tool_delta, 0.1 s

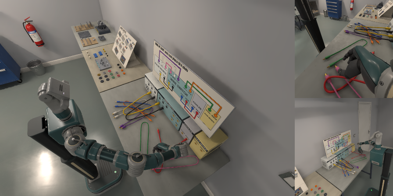R 70 1028 337, -44 84 -30, -56 0 83, 21, tips 15 22 124, 15 72 126, 7 44 74, -10 40 66, -22 39 59. Base. Camera 1979, 0 76 65, 100 -1 0

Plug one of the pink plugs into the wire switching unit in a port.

R502501511485500520500t500500500i500500500m500500500r500500500l500500500 B500500500
